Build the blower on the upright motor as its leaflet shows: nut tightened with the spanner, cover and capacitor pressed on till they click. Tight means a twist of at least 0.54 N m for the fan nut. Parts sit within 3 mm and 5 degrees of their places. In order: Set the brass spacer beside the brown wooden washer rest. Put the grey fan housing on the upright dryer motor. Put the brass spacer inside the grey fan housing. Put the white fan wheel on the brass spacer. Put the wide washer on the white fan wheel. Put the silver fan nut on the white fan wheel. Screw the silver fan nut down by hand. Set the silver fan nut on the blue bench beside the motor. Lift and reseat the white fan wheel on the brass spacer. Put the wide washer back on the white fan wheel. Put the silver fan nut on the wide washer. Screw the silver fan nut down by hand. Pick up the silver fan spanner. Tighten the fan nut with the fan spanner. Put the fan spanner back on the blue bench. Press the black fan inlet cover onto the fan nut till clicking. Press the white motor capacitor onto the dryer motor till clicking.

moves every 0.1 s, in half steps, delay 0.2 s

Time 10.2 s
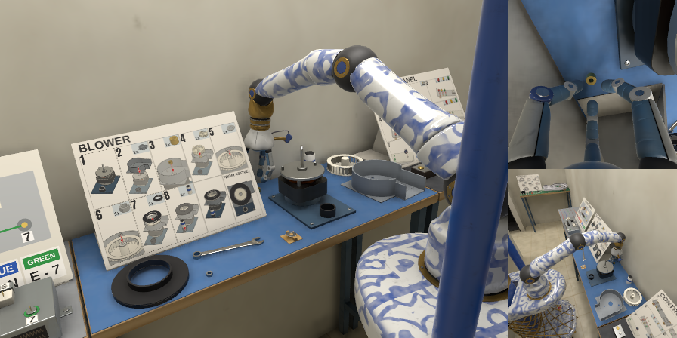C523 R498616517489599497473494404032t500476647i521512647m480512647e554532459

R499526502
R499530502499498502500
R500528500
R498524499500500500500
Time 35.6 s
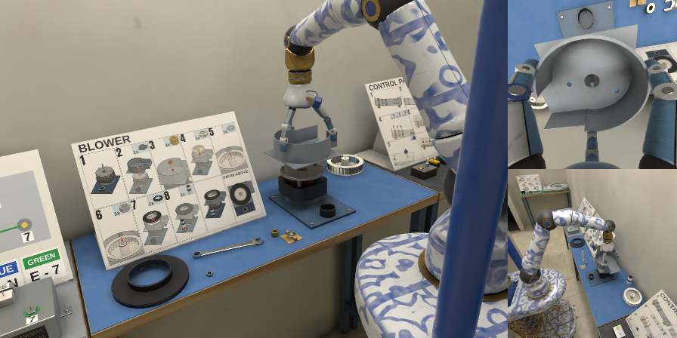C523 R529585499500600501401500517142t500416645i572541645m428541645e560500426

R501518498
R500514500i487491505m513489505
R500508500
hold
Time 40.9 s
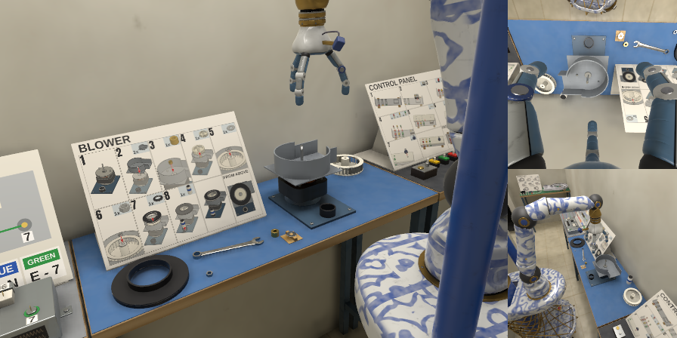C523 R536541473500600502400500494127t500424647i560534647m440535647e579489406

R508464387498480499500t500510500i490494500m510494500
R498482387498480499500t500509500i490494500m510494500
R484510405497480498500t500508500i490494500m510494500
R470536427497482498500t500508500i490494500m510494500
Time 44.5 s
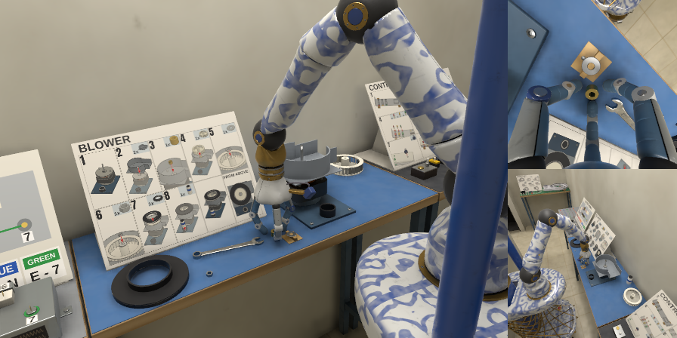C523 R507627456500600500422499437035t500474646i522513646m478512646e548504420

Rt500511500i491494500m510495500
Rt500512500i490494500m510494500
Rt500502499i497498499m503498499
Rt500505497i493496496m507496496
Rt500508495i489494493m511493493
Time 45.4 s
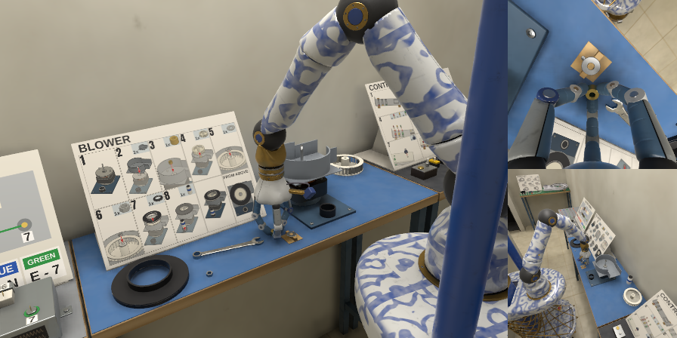C523 R506627456500600500422499437014t500485645i513508645m487507645e548504420

R500484500
R500466500
R502452501500504500500
R502442504500510500500
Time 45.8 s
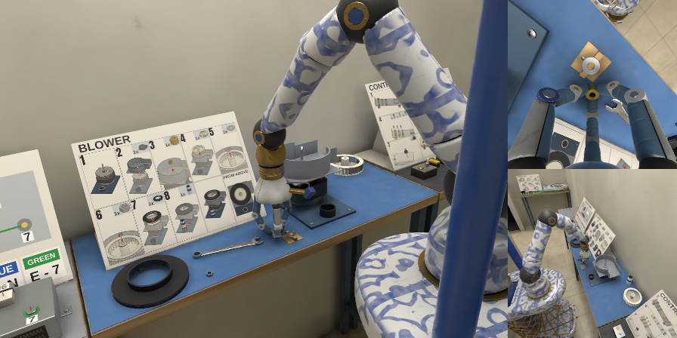C523 R506623456499600500422499437014t500485645i513508645m487507646e550502419

R506428509500522500500
R511418516500532500500t500509496i490493495m511493494
R515412528498540499500
R521412542498548499500
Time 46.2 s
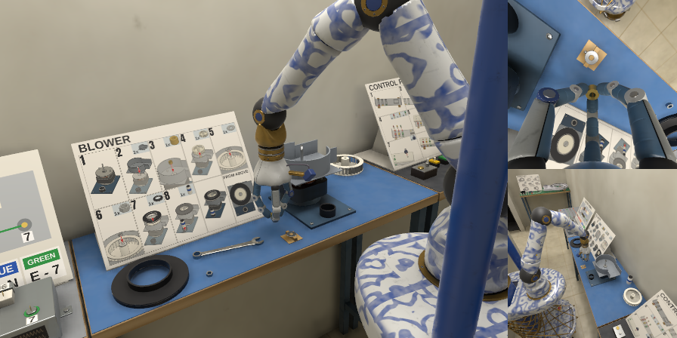C523 R507610457499600500415499447014t500485645i513508645m487507646e557497414

R526416552498554499500
R531422560500558500500e514496497
R536430567500560500500
R538436571499558497500
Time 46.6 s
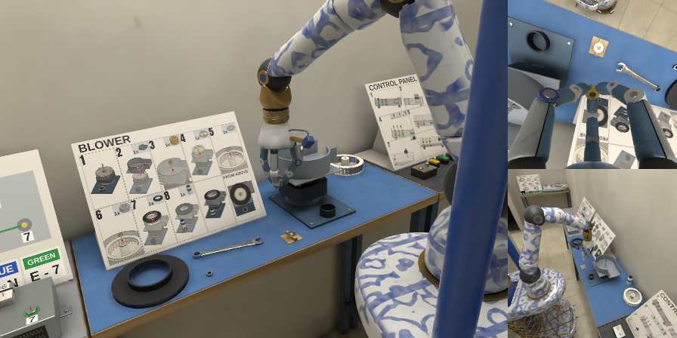C523 R513590469499600500401499487014t500485646i514507645m488507645e563494413

R540446579499556497500
R543456582500554500500
R544470580500546500500
R539484574500538500500
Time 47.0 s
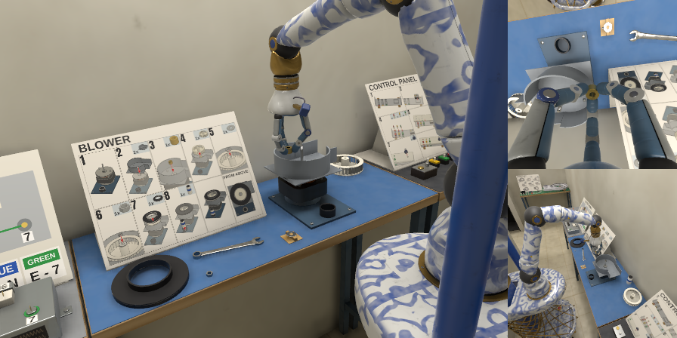C523 R521578483499600500403500525014t500485646i514507645m488507645e563496417

R531506560501528498500
R523524543501520498500
R512532522
R505528508502504501500
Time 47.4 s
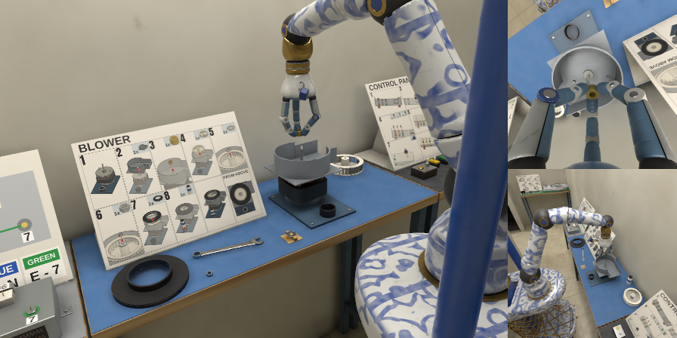C523 R528577497500600500413500549014t500485646i514507645m488507645e560500425

R500516500
hold
R500500500
hold
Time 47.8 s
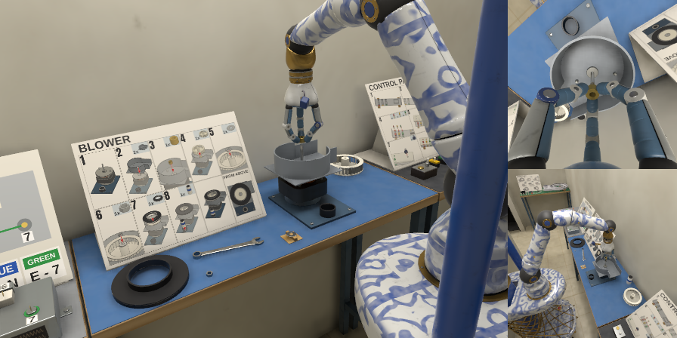C523 R529582499499600500414499552014t500485646i514507645m488507645e560500426

R500500500
R500504500
R502508501
R502508501
R500508500
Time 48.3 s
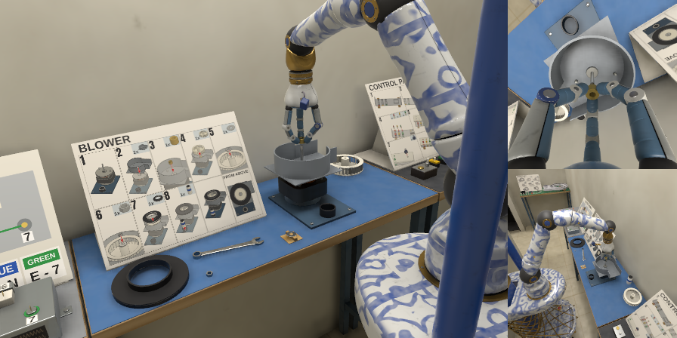C523 R529583500499600500414499552014t500485646i514507645m488507645e560500426

R500508500
R500508500
R500508500
R500506500
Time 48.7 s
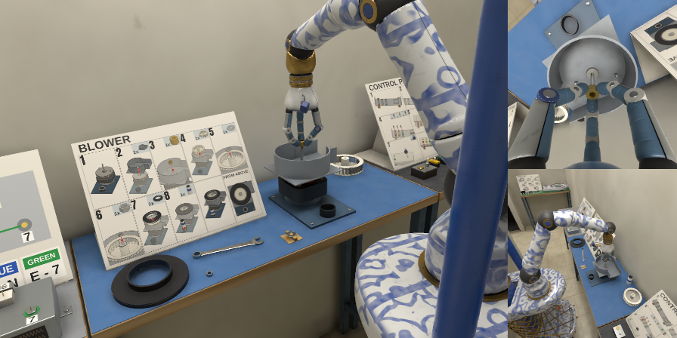C523 R529585500499600500414499552014t500485646i514507645m488507645e559501427

R500504500
hold
hold
hold
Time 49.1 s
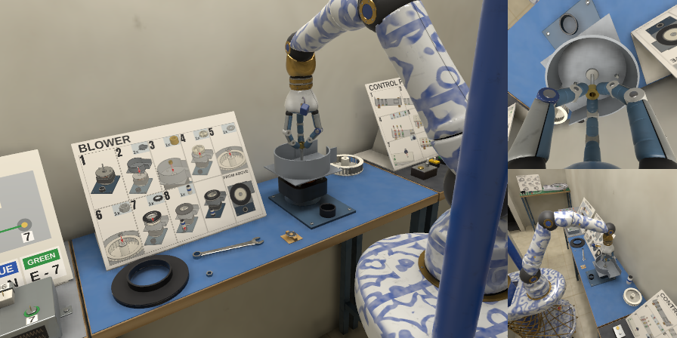C523 R529586500499600500414499552014t500485646i514507645m488507645e559501427

R500512500499500502500
R500526500
R500536500
R501542498
R500538500
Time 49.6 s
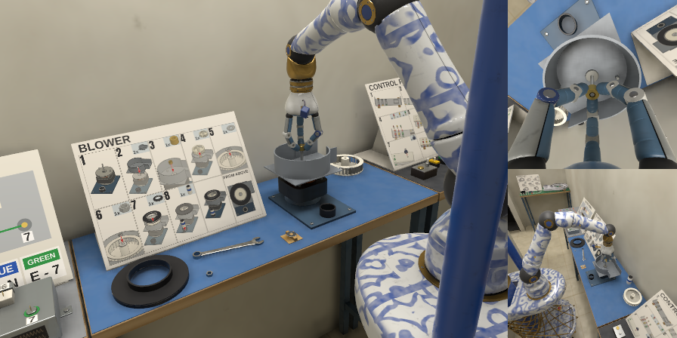C523 R529591500499600499414499552014t500485646i514507645m488507645e558502428

R500532500e488508504
R498526499e489506503
R500518500i490492494m510492494e493504503
R501510498
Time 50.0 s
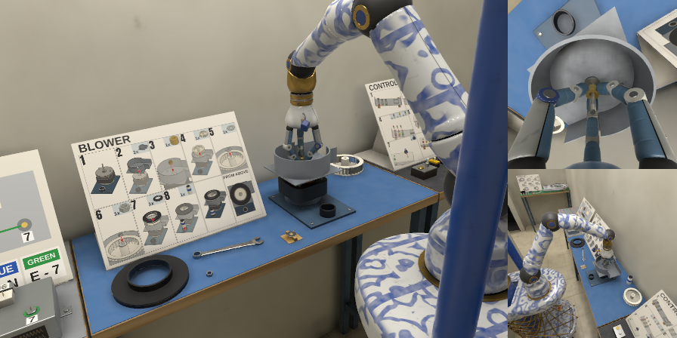C523 R529598500499600500414499552014t500485646i514507645m488507645e556504430

hold
hold
hold
R498498499t500505498i495496497m505496497
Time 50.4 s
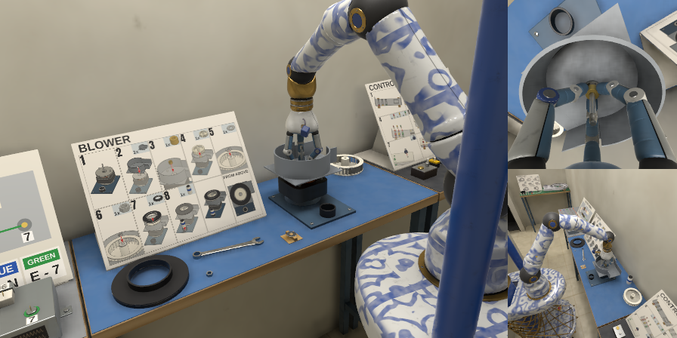C523 R529600500499600500414499552014t500485646i514507645m487507645e556504430

R498496499499502502500t500501500i499500500m501500500
R499482497t500499500i501500500m499501500
R499464497500500500500t500499500i502501500m499501500
R499448497t500498499i502501499m499501499
R500438500502500501500t500497499i503501500m499501499
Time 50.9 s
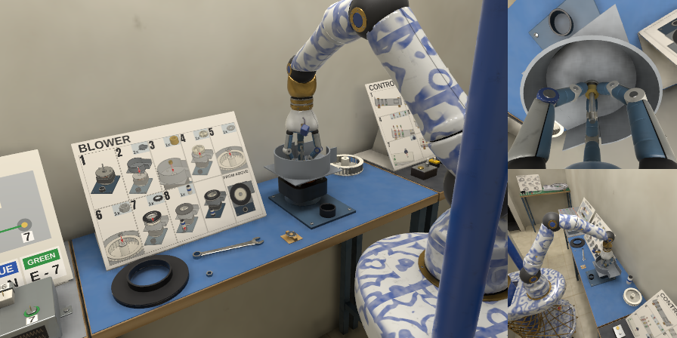C523 R529596499498600499415499552018t500483646i515508646m485508646e557503429

R505430508505502503500t500497500i503501500m497502500
R514426516513506506500t500497501i503502501m496502501
R533440535533514516500t500492501i507505501m492505501
R551462554551518525500t500490501i508506501m491505501
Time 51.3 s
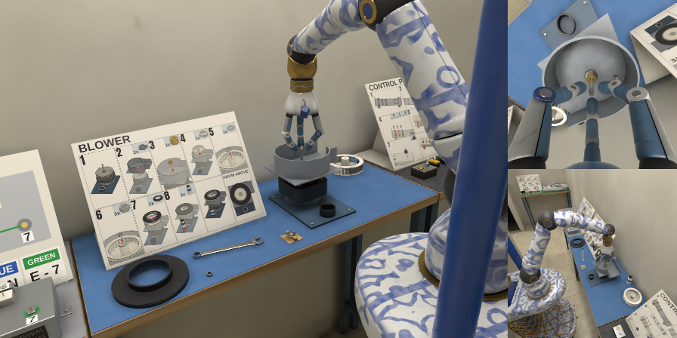C523 R529583500496600503415495553023t500480646i517509645m483509646e561499424

R566486568565522532500t500492500
R571506578570528532500
R577520584553532524500i502501500
R578530589530534516500
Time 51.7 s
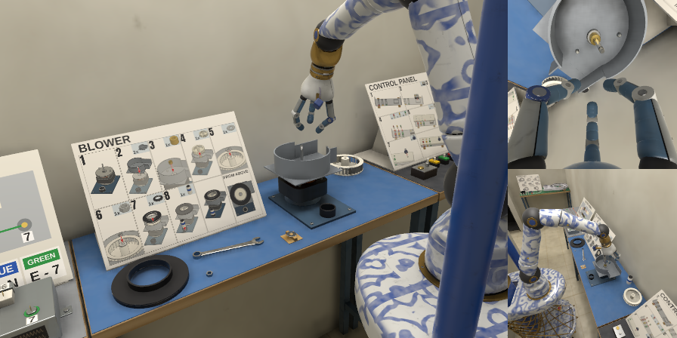C523 R540576514480589542428458556042t500471647i525515647m475514647e575491414

R576542593508534510500m500501500
R571550590489532507500
R563556584461530502500
R554558579439526495500e445602636
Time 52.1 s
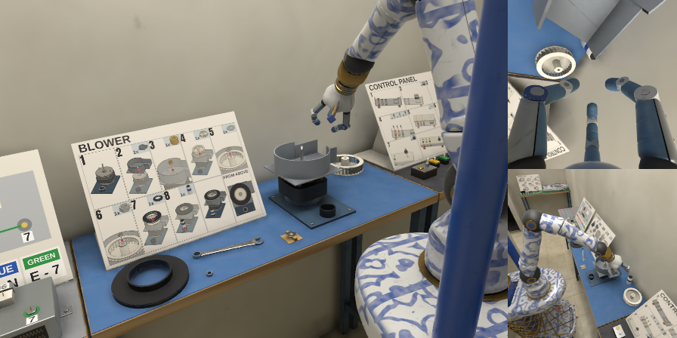C523 R556583534484579560448442563044t500470646i526515647m474515647e573497428

R542556562438520494500e466620637
R531554545445516494500
R525552535454514495500
R519558526464510497500
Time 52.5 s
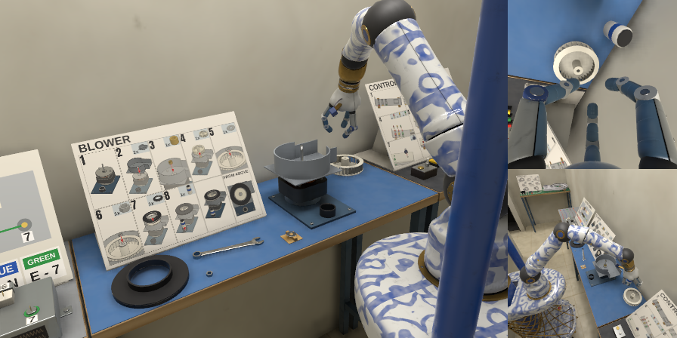C523 R567596548495597525461475589044t500470646i526515647m474515647e566521456

R513556517477508500500
R506546509488504500500
R501532503497502501500
R498516499
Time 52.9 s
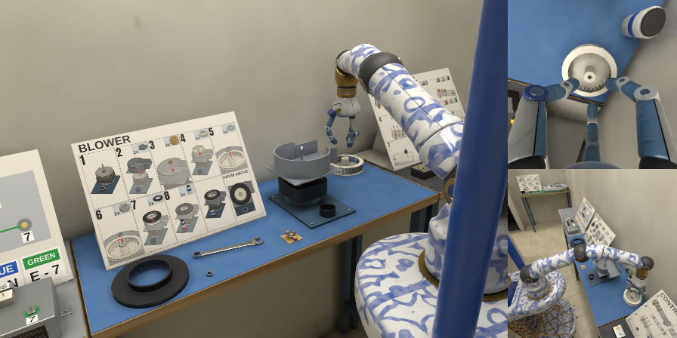C523 R571608552499600500468499595044t500470646i526515647m474515647e573543471

hold
hold
hold
R500498500
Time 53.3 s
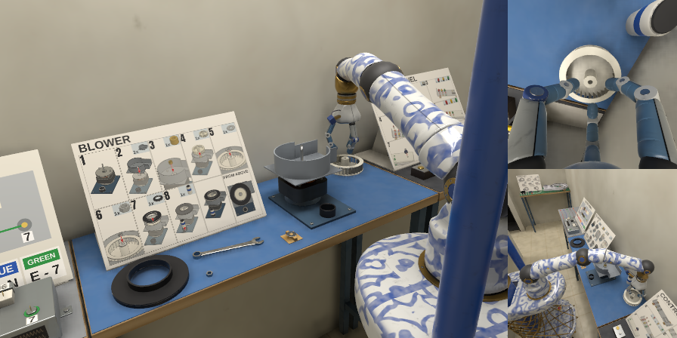C523 R571611552499600501468499595044t500470646i526515647m474515647e572543471

hold
R500498500
R500498500
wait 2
R501510498
R501522498
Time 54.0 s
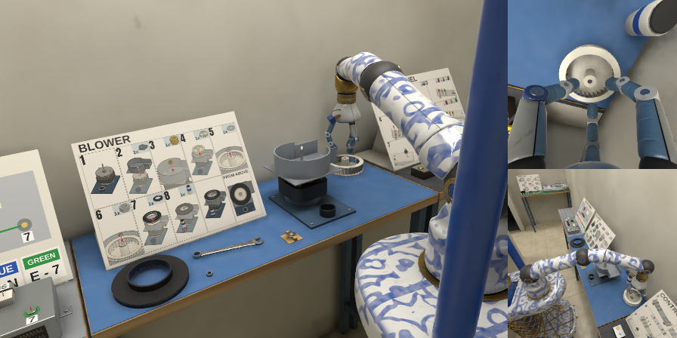C523 R571610552499600501468499595044t500470646i526515647m474515647e572543471

R501532498498500499500
R504534498
R504532498
R501528498
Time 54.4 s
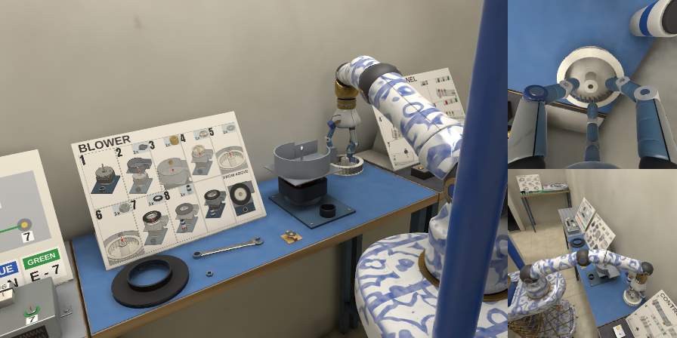C523 R571616552499600500468500595044t500470646i526515647m474515647e572544471

R500524500
R500518500
hold
hold
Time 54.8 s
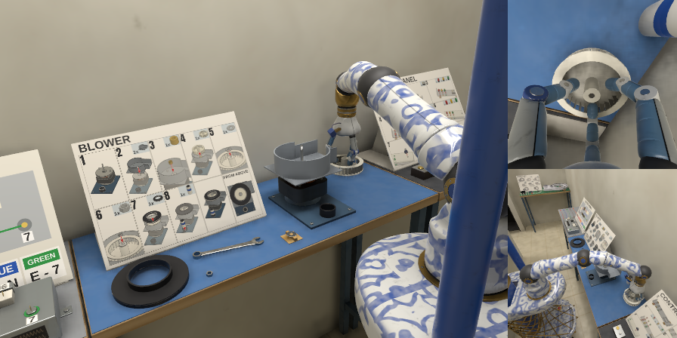C523 R571622552499600500468500595044t500470646i526515647m474515647e571546472

R500500500
Rt500505500i495497500m505497500
Rt500511500i490494500m510494500
Rt500511500i490494500m511493500
Rt500511500i490494500m510494500
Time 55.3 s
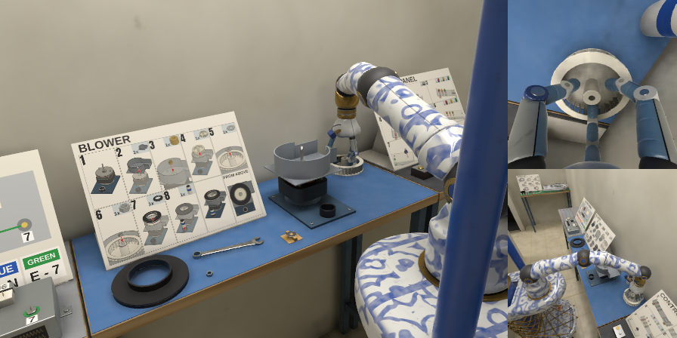C523 R571622552499600500468500595035t500475646i522513647m478513647e571546472

Rt500503499i495497498m505497498
Rt500507496i490494494m510494494
Rt500513493i484490490m517490489
Rt500514493i483490490m517490489
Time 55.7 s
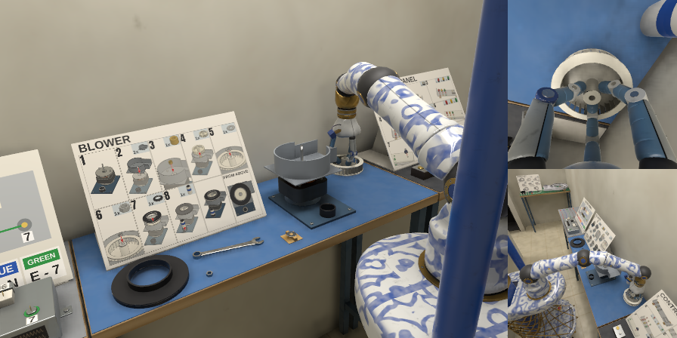C523 R571622552499600500468500595021t500481646i516509646m484509647e571546472

hold
Ri484492490
Ri484492491
hold
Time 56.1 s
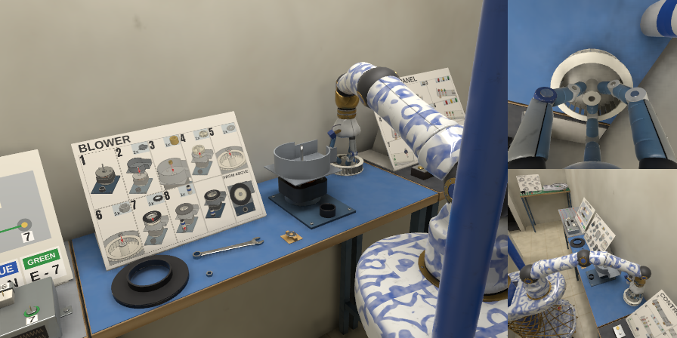C523 R571622552499600500468500595019t500482646i515508646m485509646e571546472

hold
R500482500
R501464498
R499446497
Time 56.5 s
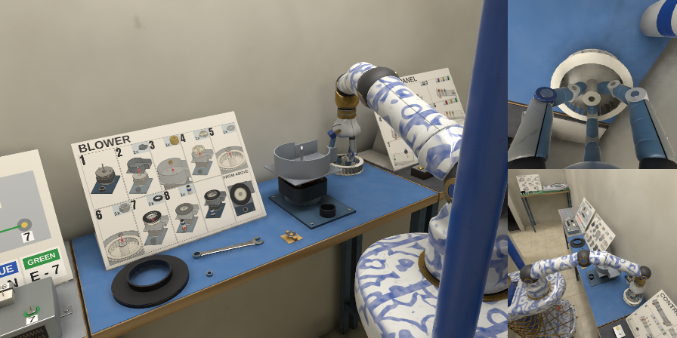C523 R571621552499600500468500595019t500482646i515508645m485509646e571546471

R496436495
R490420489
R482410479
R475406468
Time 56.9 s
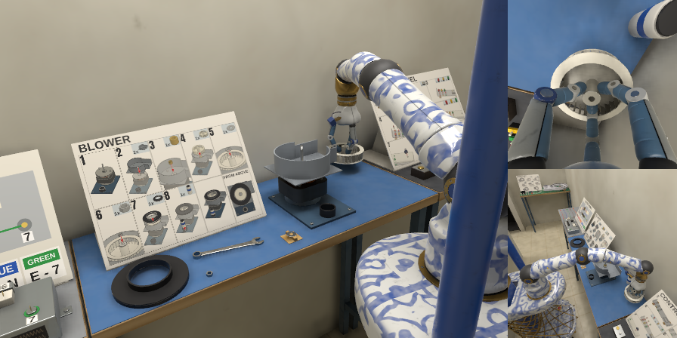C523 R570604550499600500468499595019t500482646i515508645m485509646e572539469

R467406458
R459412448
R452420441498498499500e464440444
R444430434
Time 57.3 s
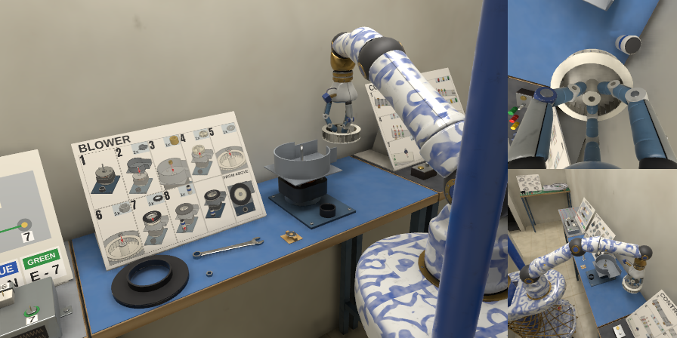C523 R562585540499600501468499595019t500482646i515508645m485509646e568525460

R441440428
R437448423m515490490
R434456421
R432468417
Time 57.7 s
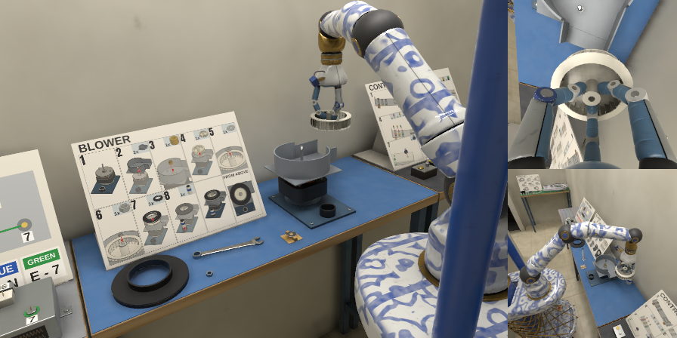C523 R551574527499600501467499594019t500482646i515508645m485509646e561512445

R433478415
R437490420
R440504427
R451518443
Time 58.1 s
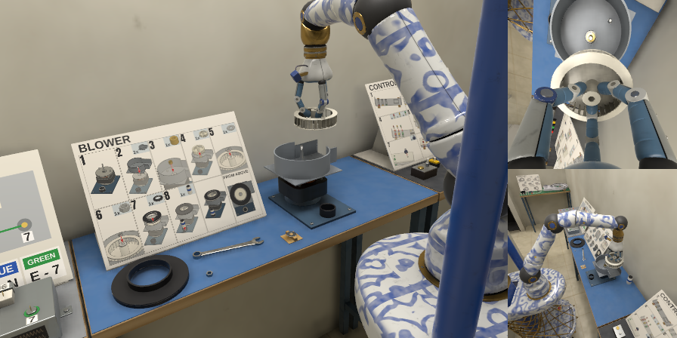C523 R536569507500600501467499594019t500482646i515508645m485508645e558503430

R464530459
R482534477
R494530491
R500518500
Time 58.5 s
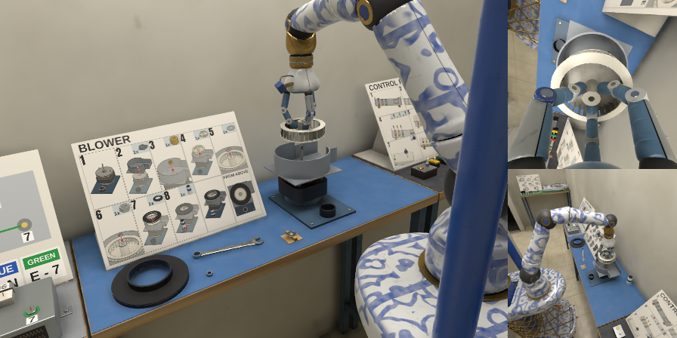C523 R529575499500600500467500594019t500482646i515508645m485508645e557500424

hold
hold
hold
R500500500499500502500
R500506500496500502500
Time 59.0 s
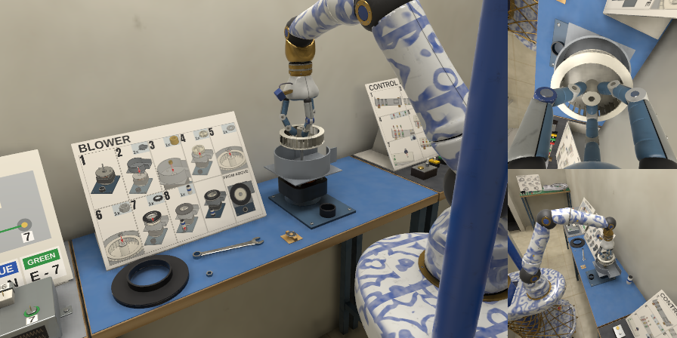C523 R529577499500600500467500594019t500482646i515508645m485508645e557501424

R501510503493500503500
R499510502
R500508500
R501506498
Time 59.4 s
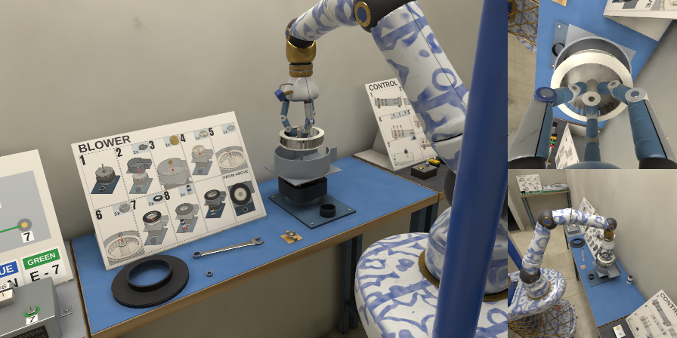C523 R529579500498600497467502594019t500482646i515508645m485508645e556502426

R500508500
R500508500
R500506500
R500504500
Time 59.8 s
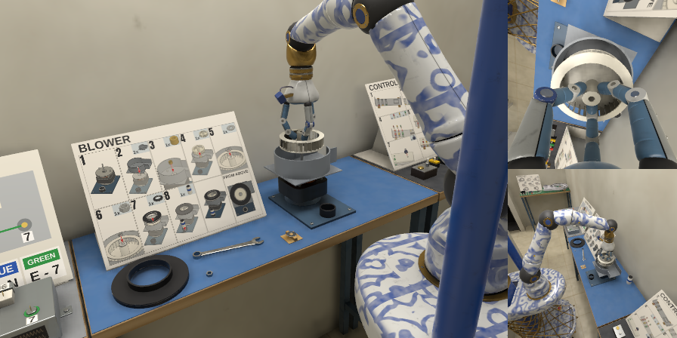C523 R529581499498600497467502594019t500482646i515508645m485508645e556502426

hold
hold
Rt500514493m515490492
R500500500
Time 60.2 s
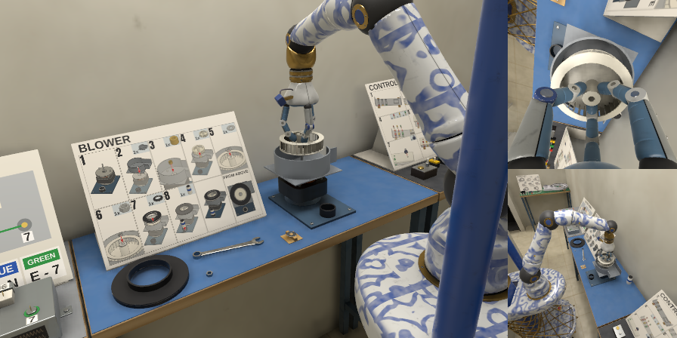C523 R529581499498600497467502594019t500482646i515508645m485508645e556502426

R502508501498500499500e490506501
R502520501
R500528500
R502530501
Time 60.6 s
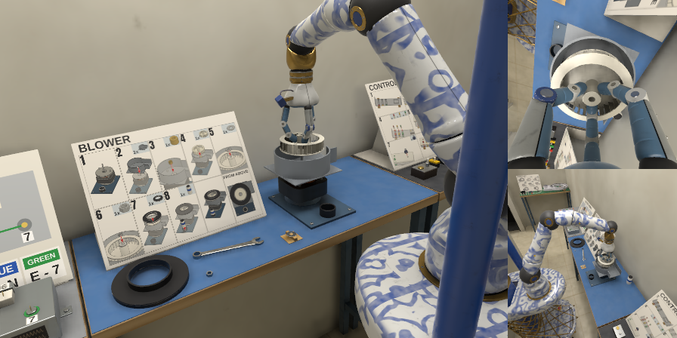C523 R529585500498600496467503594019t500482645i514509645m484508646e554503427

R500528500
R500524500
R502520501
R502514501
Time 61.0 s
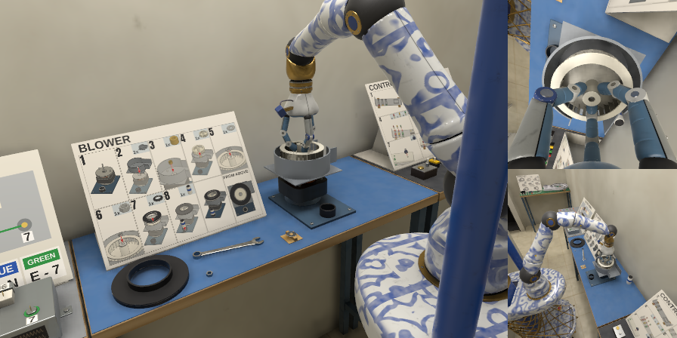C523 R529590500498600496467503594019t500482645i514509645m484508646e553504428

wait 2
R502500501
hold
Rt500510495i489494494m512493493
Rt500504498i496498498m504498498
